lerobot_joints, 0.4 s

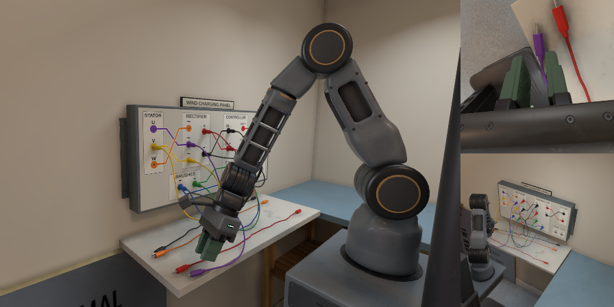R joints -30 22 133 70 17 -110, 366 242 56, 13 40 -91, 96 -28 1, 21. Torso joints 504. Base. Camera -62 615 378, 69 -71 -15, -72 -70 3
{"j1.pos": -30.5, "j2.pos": 21.8, "j3.pos": 132.8, "j4.pos": 70.1, "j5.pos": 17.5, "j6.pos": -109.6, "grip.pos": 22, "t1.pos": 503.5, "forward.pos": 0.0, "left.pos": 0.0, "turn_left.pos": 0.0}

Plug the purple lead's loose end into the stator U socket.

{"j1.pos": -31.1, "j2.pos": 24.5, "j3.pos": 131.6, "j4.pos": 75.5, "j5.pos": 16.5, "j6.pos": -113.7, "grip.pos": 22, "t1.pos": 503.5, "forward.pos": 0.0, "left.pos": 0.0, "turn_left.pos": 0.0}
